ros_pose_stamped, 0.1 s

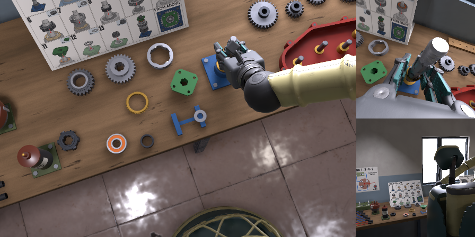R 683 -151 885, 71 0 -71, 1 -100 1, 34. Base. Camera 377 84 1822, 19 -6 -98, -32 -95 0
pose: {position: {x: 0.6827, y: -0.1506, z: 0.8845}, orientation: {x: 0.924, y: 0.004, z: 0.382, w: 0.001}}
gripper: {position: 0.0343}
base: {forward: 0.0000, left: 0.0000, turn_left: 0.000}

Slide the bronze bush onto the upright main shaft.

pose: {position: {x: 0.6824, y: -0.1507, z: 0.8694}, orientation: {x: 0.924, y: 0.004, z: 0.382, w: 0.000}}
gripper: {position: 0.0000}
base: {forward: -0.0001, left: 0.0000, turn_left: 0.000}
